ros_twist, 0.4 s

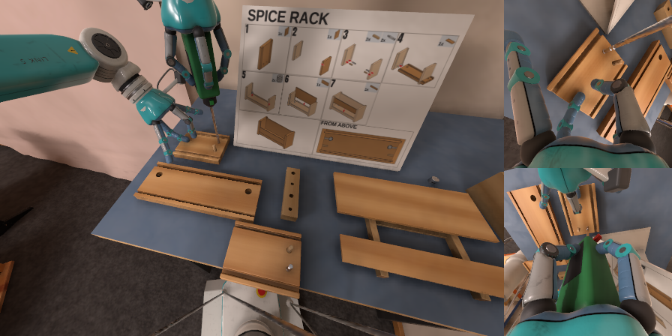R 491 54 185, -1 0 -100, 31 -95 0, 35, tips 0 -24 122, 24 0 122, 0 25 122, -24 0 122. L 501 128 35, -17 -55 -82, -25 -78 58, 17, tips 0 15 123, 95 0 109, 0 -15 123, -90 0 114. Base. Head -5 52. Camera 149 -7 331, 61 -5 -79, -9 -100 0

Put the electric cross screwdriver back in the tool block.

right_twist: {linear: {x: -0.023, y: -0.048, z: 0.102}, angular: {x: 0.02, y: -0.01, z: 0.11}}
right_gripper: {position: 0.020}
right_thumb: {thumb_x: 0.000, thumb_y: 0.000, thumb_z: 0.000}
right_index: {index_x: 0.000, index_y: 0.000, index_z: 0.000}
right_middle: {middle_x: 0.000, middle_y: 0.000, middle_z: 0.000}
right_ring: {ring_x: 0.000, ring_y: 0.000, ring_z: 0.000}
left_twist: {linear: {x: -0.011, y: 0.001, z: 0.041}, angular: {x: 0.03, y: -0.03, z: -0.07}}
left_gripper: {position: 0.115}
left_thumb: {thumb_x: 0.000, thumb_y: 0.086, thumb_z: 0.001}
left_index: {index_x: 0.000, index_y: 0.000, index_z: 0.000}
left_middle: {middle_x: 0.000, middle_y: -0.118, middle_z: -0.040}
left_ring: {ring_x: 0.000, ring_y: 0.000, ring_z: 0.000}
cmd_vel: {linear: {x: 0.000, y: 0.000}, angular: {z: 0.000}}
head: {pan: 0.00, tilt: 0.00}
